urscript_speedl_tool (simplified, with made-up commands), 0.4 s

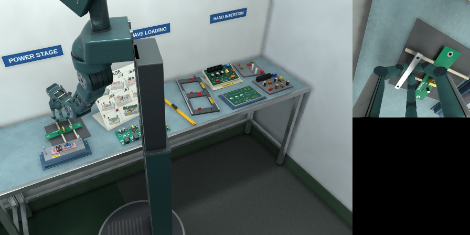R -670 1098 1373, -1 100 0, 46 0 -89, 18, tips 0 -18 152, 15 9 152, -15 8 152. Base. Camera 1145, 0 62 78, 100 1 0

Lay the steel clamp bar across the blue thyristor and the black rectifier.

speedl(in_tool([-0.011, 0.086, -0.053, 0.00, 0.00, 0.04]), a=5)
rq_move(249)
set_thumb([0.000, 0.000, 0.000])
set_index([0.000, 0.000, 0.000])
set_middle([-0.002, -0.002, 0.000])
set_base([0.000, 0.000, 0.000])
